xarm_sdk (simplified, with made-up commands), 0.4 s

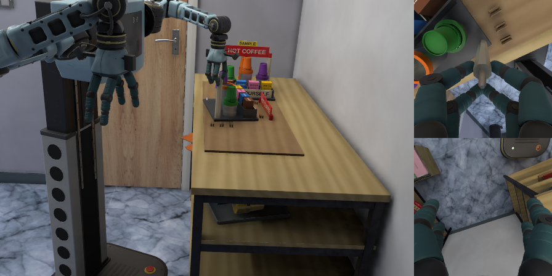R 319 -411 308, 0 0 -100, 0 100 0, 112, tips 19 -66 131, 19 66 131, -19 66 131, -19 -66 131. L 280 408 172, -1 0 -100, -13 -99 0, 16, tips 19 15 130, 19 -17 130, -19 -5 131, -19 4 131. Base. Camera 800 -1176 619, -30 87 -39, 94 35 6
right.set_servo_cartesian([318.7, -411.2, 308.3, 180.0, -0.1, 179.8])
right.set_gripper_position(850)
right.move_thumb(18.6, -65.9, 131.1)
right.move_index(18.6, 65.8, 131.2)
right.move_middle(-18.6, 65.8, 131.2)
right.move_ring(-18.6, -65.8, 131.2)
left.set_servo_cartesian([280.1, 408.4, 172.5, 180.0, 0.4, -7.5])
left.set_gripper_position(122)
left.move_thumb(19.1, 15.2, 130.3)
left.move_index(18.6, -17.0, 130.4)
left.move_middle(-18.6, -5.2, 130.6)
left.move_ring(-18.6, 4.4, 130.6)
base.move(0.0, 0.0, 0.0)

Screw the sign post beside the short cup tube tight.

right.move_thumb(18.6, -65.8, 131.2)
right.move_index(18.6, 65.7, 131.2)
right.move_middle(-18.6, 65.7, 131.2)
right.move_ring(-18.6, -65.7, 131.2)
left.set_servo_cartesian([281.7, 413.2, 173.1, 179.8, 0.2, -22.2])
left.set_gripper_position(8)
left.move_thumb(18.9, -5.8, 120.0)
left.move_index(18.6, 15.6, 111.6)
left.move_middle(-18.6, 26.3, 107.7)
left.move_ring(-18.6, -26.9, 108.0)
